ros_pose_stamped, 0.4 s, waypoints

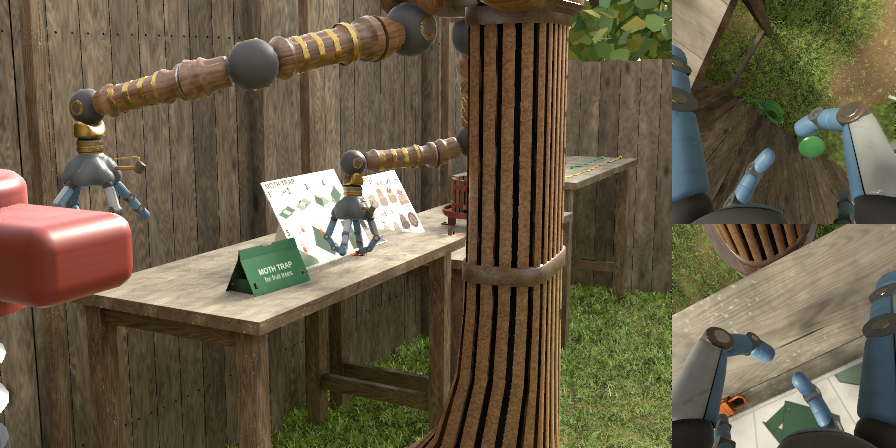R 461 -206 36, -4 13 -99, 97 25 0, 41, tips 0 -30 163, 144 0 160, 0 30 163, -146 0 157. L 679 702 249, 0 0 -100, -98 21 0, 46, tips 0 33 163, 147 0 157, 0 -33 163, -146 0 157. Base. Camera -731 2265 615, 44 -88 -17, -89 -45 -1
right_pose: {position: {x: 0.4612, y: -0.2063, z: 0.0361}, orientation: {x: -0.610, y: -0.790, z: -0.041, w: 0.054}}
right_gripper: {position: 0.0408}
right_thumb: {thumb_x: 0.0000, thumb_y: -0.0303, thumb_z: 0.1625}
right_index: {index_x: 0.1436, index_y: 0.0001, index_z: 0.1597}
right_middle: {middle_x: 0.0000, middle_y: 0.0301, middle_z: 0.1626}
right_ring: {ring_x: -0.1462, ring_y: -0.0001, ring_z: 0.1574}
left_pose: {position: {x: 0.6792, y: 0.7018, z: 0.2494}, orientation: {x: -0.628, y: 0.778, z: -0.001, w: 0.001}}
left_gripper: {position: 0.0459}
left_thumb: {thumb_x: 0.0000, thumb_y: 0.0328, thumb_z: 0.1632}
left_index: {index_x: 0.1466, index_y: 0.0001, index_z: 0.1570}
left_middle: {middle_x: -0.0002, middle_y: -0.0327, middle_z: 0.1633}
left_ring: {ring_x: -0.1464, ring_y: -0.0001, ring_z: 0.1571}
base: {forward: 0.0000, left: 0.0000, turn_left: 0.000}

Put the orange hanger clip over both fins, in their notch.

right_pose: {position: {x: 0.4614, y: -0.2049, z: 0.0269}, orientation: {x: -0.610, y: -0.790, z: -0.041, w: 0.054}}
right_gripper: {position: 0.0404}
right_index: {index_x: 0.1464, index_y: 0.0001, index_z: 0.1570}
right_middle: {middle_x: 0.0000, middle_y: 0.0296, middle_z: 0.1626}
right_ring: {ring_x: -0.1455, ring_y: -0.0001, ring_z: 0.1571}
left_pose: {position: {x: 0.6793, y: 0.7018, z: 0.2493}, orientation: {x: -0.628, y: 0.778, z: -0.001, w: 0.001}}
left_gripper: {position: 0.0461}
left_thumb: {thumb_x: 0.0000, thumb_y: 0.0325, thumb_z: 0.1627}
left_index: {index_x: 0.1472, index_y: 0.0002, index_z: 0.1565}
left_middle: {middle_x: -0.0002, middle_y: -0.0332, middle_z: 0.1638}
left_ring: {ring_x: -0.1466, ring_y: -0.0001, ring_z: 0.1570}
